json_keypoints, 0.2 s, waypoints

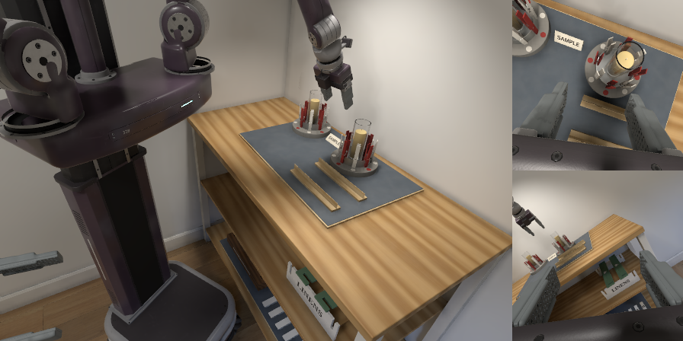R 258 -346 1019, 60 79 -7, 72 -58 -38, 94. L 388 459 1069, 17 44 -88, 93 -37 0, 68. Base. Camera 625 -408 1408, -42 70 -57, 85 52 2
{"right": {"points": [185.8, -441.1, 1027.3, 217.4, -312.7, 1040.6, 299.5, -379.0, 997.4]}, "left": {"points": [367.8, 406.8, 1175.5, 428.8, 442.9, 1069.1, 346.9, 475.3, 1069.5]}, "base": [0.0, 0.0, 0.000]}

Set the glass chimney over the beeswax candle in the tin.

{"done": true}
